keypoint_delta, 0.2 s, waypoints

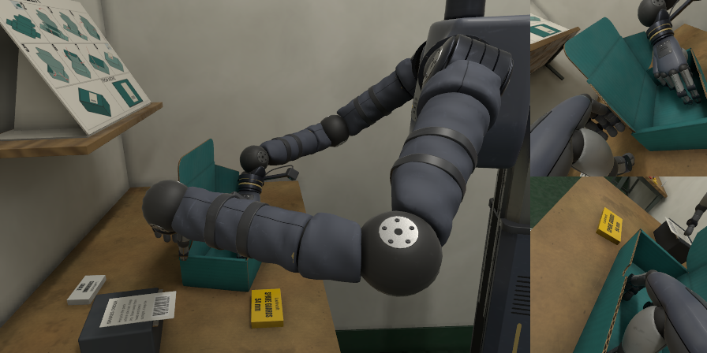R -54 472 880, -2 100 -2, -25 -2 -97, 84, tips 16 -6 124, 24 93 126, 6 93 125, -10 40 65, -21 39 59. L -173 360 698, -9 94 34, 23 35 -91, 31, tips 15 -24 125, 20 -70 126, 4 -70 125, -12 -71 122, -28 -72 109. Base. Camera 487, -1 31 95, 100 4 0

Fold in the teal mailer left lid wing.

R501520505498500484505500514t500506501i500501500m500502501r500500500l501500500 L523503511495501503478494504t500500500i500500500m500500500r500499500l500500500 B500500500
